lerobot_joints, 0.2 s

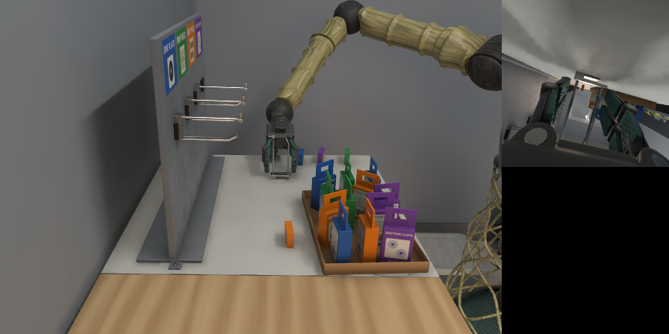R joints 152 75 -2 108 20 -32 59, 685 -444 41, 56 75 -34, -80 60 0, 61. Torso joints 554. Camera 1418 489 522, -52 -76 -38, -83 56 -1
{"j1.pos": 152.0, "j2.pos": 75.0, "j3.pos": -2.1, "j4.pos": 108.3, "j5.pos": 19.9, "j6.pos": -31.8, "j7.pos": 59.1, "grip.pos": 55, "t1.pos": 554.5}

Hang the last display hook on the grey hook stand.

{"j1.pos": 152.0, "j2.pos": 74.9, "j3.pos": -2.2, "j4.pos": 108.3, "j5.pos": 19.9, "j6.pos": -31.7, "j7.pos": 59.1, "grip.pos": 30, "t1.pos": 554.5}
